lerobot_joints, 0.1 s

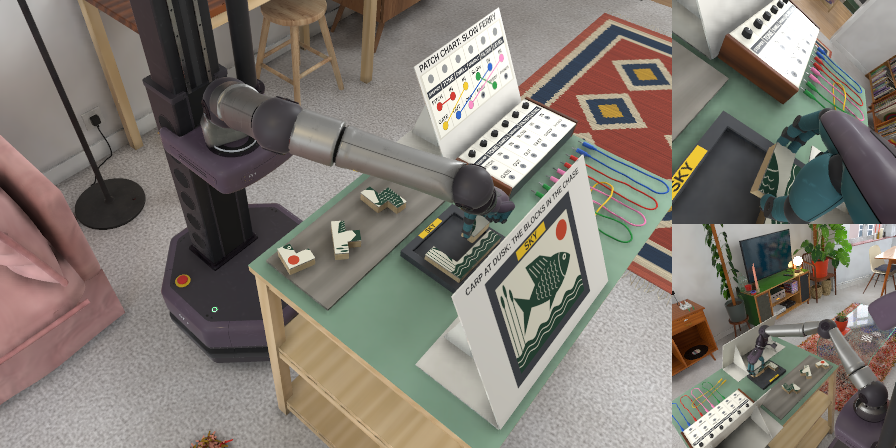R joints 19 62 57 56 -13 68 -73, 656 160 817, 0 0 -100, 3 100 0, 55, tips 15 12 124, 24 81 126, 6 82 125, -10 43 56, -22 41 51. Torso joints 497. Base. Camera 955 -614 1725, -43 48 -76, 74 68 1
{"j1.pos": 19.1, "j2.pos": 62.4, "j3.pos": 57.1, "j4.pos": 55.6, "j5.pos": -13.3, "j6.pos": 68.0, "j7.pos": -72.7, "grip.pos": 57, "thumb_x.pos": 15.2, "thumb_y.pos": 11.7, "thumb_z.pos": 124.2, "index_x.pos": 23.7, "index_y.pos": 81.3, "index_z.pos": 125.6, "middle_x.pos": 6.2, "middle_y.pos": 81.6, "middle_z.pos": 125.3, "ring_x.pos": -10.1, "ring_y.pos": 42.8, "ring_z.pos": 56.0, "little_x.pos": -21.9, "little_y.pos": 41.5, "little_z.pos": 50.7, "t1.pos": 496.6, "forward.pos": 0.0, "left.pos": 0.0, "turn_left.pos": 0.0}

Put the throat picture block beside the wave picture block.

{"j1.pos": 19.3, "j2.pos": 63.1, "j3.pos": 57.4, "j4.pos": 55.6, "j5.pos": -13.1, "j6.pos": 68.0, "j7.pos": -73.5, "grip.pos": 42, "thumb_x.pos": 16.8, "thumb_y.pos": 25.8, "thumb_z.pos": 123.1, "index_x.pos": 22.8, "index_y.pos": 74.1, "index_z.pos": 124.5, "middle_x.pos": 6.0, "middle_y.pos": 75.2, "middle_z.pos": 124.2, "ring_x.pos": -10.3, "ring_y.pos": 43.0, "ring_z.pos": 56.0, "little_x.pos": -21.2, "little_y.pos": 40.7, "little_z.pos": 51.1, "t1.pos": 496.6, "forward.pos": -0.1, "left.pos": 0.0, "turn_left.pos": 0.0}
